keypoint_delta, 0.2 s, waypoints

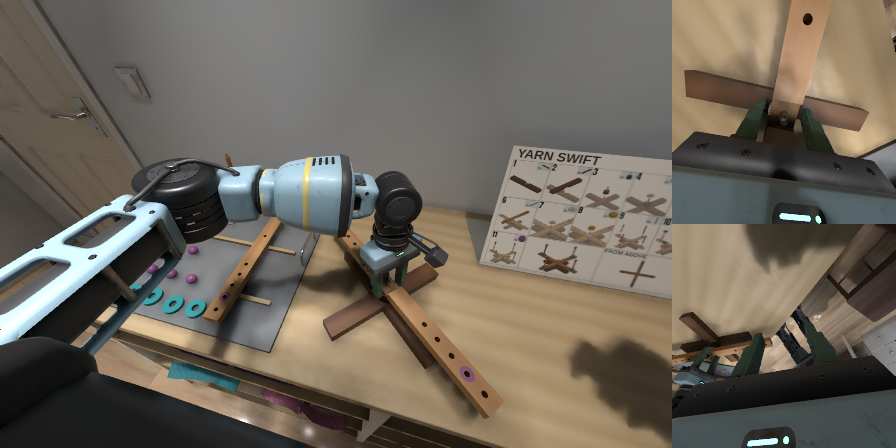R 447 260 89, -29 94 -16, 50 1 -86, 56. L 112 421 263, 9 99 -14, -87 1 -50, 50. Base. Head 14 43. Camera 489, 0 68 73, 100 0 0

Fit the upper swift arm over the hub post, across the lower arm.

R500500500 L493472508501500498499500502 B500500500 E499499
